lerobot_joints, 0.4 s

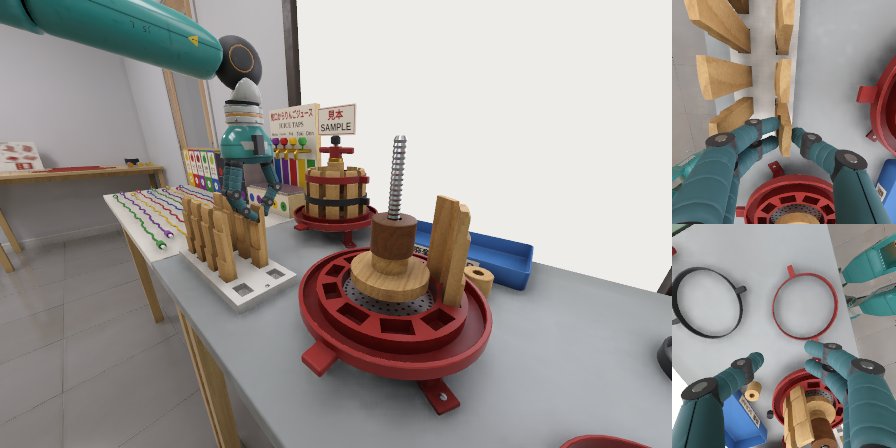R joints 100 63 -72 118 103 -90 -69, 387 -144 214, 0 0 -100, -82 57 0, 44, tips 0 -31 145, 12 30 146, -12 30 147. L joints 89 79 -83 92 -80 79 17, 489 364 132, 0 -1 -100, 97 -26 0, 11, tips 0 15 145, 12 -13 147, -12 -13 147. Torso joints 477. Base. Head 27 20. Camera 191 42 252, 84 43 -34, 45 -89 0
{"right_j1.pos": 99.7, "right_j2.pos": 63.5, "right_j3.pos": -71.7, "right_j4.pos": 117.7, "right_j5.pos": 103.3, "right_j6.pos": -90.0, "right_j7.pos": -69.3, "right_grip.pos": 35, "right_thumb_x.pos": 0.0, "right_thumb_y.pos": -31.0, "right_thumb_z.pos": 145.3, "right_index_x.pos": 11.5, "right_index_y.pos": 30.2, "right_index_z.pos": 146.3, "right_middle_x.pos": -11.5, "right_middle_y.pos": 30.5, "right_middle_z.pos": 146.8, "left_j1.pos": 88.8, "left_j2.pos": 78.7, "left_j3.pos": -82.7, "left_j4.pos": 92.2, "left_j5.pos": -80.3, "left_j6.pos": 79.1, "left_j7.pos": 16.6, "left_grip.pos": 8, "left_thumb_x.pos": 0.0, "left_thumb_y.pos": 14.9, "left_thumb_z.pos": 145.2, "left_index_x.pos": 11.5, "left_index_y.pos": -12.8, "left_index_z.pos": 146.7, "left_middle_x.pos": -11.5, "left_middle_y.pos": -12.8, "left_middle_z.pos": 146.7, "t1.pos": 477.3, "forward.pos": 0.0, "left.pos": 0.0, "turn_left.pos": 0.0, "pan.pos": 26.9, "tilt.pos": 19.8}

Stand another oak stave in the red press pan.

{"right_j1.pos": 99.7, "right_j2.pos": 63.4, "right_j3.pos": -71.7, "right_j4.pos": 117.6, "right_j5.pos": 103.3, "right_j6.pos": -90.0, "right_j7.pos": -69.3, "right_grip.pos": 36, "right_thumb_x.pos": 0.0, "right_thumb_y.pos": -31.6, "right_thumb_z.pos": 145.1, "right_index_x.pos": 11.5, "right_index_y.pos": 31.1, "right_index_z.pos": 146.4, "right_middle_x.pos": -11.5, "right_middle_y.pos": 30.7, "right_middle_z.pos": 147.0, "left_j1.pos": 88.6, "left_j2.pos": 78.7, "left_j3.pos": -82.8, "left_j4.pos": 92.3, "left_j5.pos": -80.4, "left_j6.pos": 78.9, "left_j7.pos": 17.2, "left_grip.pos": 0, "left_thumb_x.pos": 0.0, "left_thumb_y.pos": -2.8, "left_thumb_z.pos": 137.8, "left_index_x.pos": 11.5, "left_index_y.pos": 1.7, "left_index_z.pos": 141.1, "left_middle_x.pos": -11.5, "left_middle_y.pos": 1.8, "left_middle_z.pos": 141.2, "t1.pos": 477.4, "forward.pos": -0.3, "left.pos": -0.1, "turn_left.pos": 0.0, "pan.pos": 26.9, "tilt.pos": 19.8}
